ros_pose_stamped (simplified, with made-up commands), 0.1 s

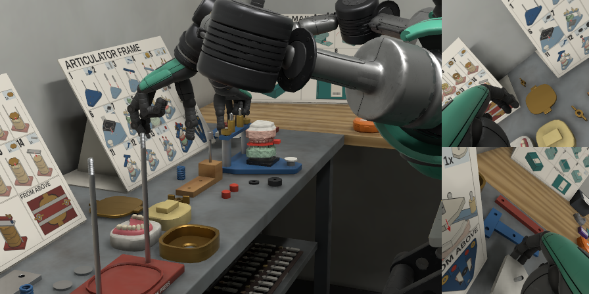R 619 -401 46, 0 0 -100, -1 -100 0, 55, tips 15 10 124, 23 81 125, 6 81 125, -10 42 56, -22 42 51. L 525 114 174, 0 0 -100, -100 1 0, 73, tips 15 -3 125, 24 -91 126, 6 -91 125, -10 -40 66, -22 -39 60. Base. Camera -30 1198 479, 37 -89 -27, -92 -38 -1
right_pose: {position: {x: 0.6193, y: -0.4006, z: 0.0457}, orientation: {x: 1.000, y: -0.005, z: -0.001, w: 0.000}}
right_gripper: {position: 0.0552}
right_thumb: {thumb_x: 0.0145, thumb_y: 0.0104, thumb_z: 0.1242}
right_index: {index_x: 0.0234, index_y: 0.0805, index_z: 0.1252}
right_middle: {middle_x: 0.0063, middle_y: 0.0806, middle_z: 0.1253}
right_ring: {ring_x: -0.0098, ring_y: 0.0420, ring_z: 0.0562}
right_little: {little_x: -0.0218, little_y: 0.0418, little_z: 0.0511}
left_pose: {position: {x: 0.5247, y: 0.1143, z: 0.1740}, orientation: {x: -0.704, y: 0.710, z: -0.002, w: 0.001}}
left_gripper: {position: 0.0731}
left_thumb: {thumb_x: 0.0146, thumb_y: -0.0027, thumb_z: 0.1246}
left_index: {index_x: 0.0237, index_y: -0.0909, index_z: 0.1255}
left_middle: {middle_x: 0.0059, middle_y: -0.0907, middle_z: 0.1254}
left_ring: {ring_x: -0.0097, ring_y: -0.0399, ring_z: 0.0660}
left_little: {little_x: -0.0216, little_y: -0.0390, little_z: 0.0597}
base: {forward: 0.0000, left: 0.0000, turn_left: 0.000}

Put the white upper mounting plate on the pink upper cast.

right_pose: {position: {x: 0.6051, y: -0.3857, z: 0.0872}, orientation: {x: 1.000, y: -0.005, z: -0.001, w: 0.000}}
right_gripper: {position: 0.0407}
right_thumb: {thumb_x: 0.0151, thumb_y: 0.0257, thumb_z: 0.1225}
right_index: {index_x: 0.0227, index_y: 0.0730, index_z: 0.1246}
right_middle: {middle_x: 0.0061, middle_y: 0.0731, middle_z: 0.1233}
right_ring: {ring_x: -0.0106, ring_y: 0.0427, ring_z: 0.0557}
right_little: {little_x: -0.0215, little_y: 0.0418, little_z: 0.0510}
left_pose: {position: {x: 0.5244, y: 0.1142, z: 0.1739}, orientation: {x: -0.704, y: 0.710, z: -0.002, w: 0.001}}
left_gripper: {position: 0.0734}
left_thumb: {thumb_x: 0.0146, thumb_y: -0.0030, thumb_z: 0.1246}
left_index: {index_x: 0.0237, index_y: -0.0907, index_z: 0.1256}
left_middle: {middle_x: 0.0059, middle_y: -0.0914, middle_z: 0.1255}
left_ring: {ring_x: -0.0098, ring_y: -0.0398, ring_z: 0.0660}
left_little: {little_x: -0.0215, little_y: -0.0391, little_z: 0.0598}
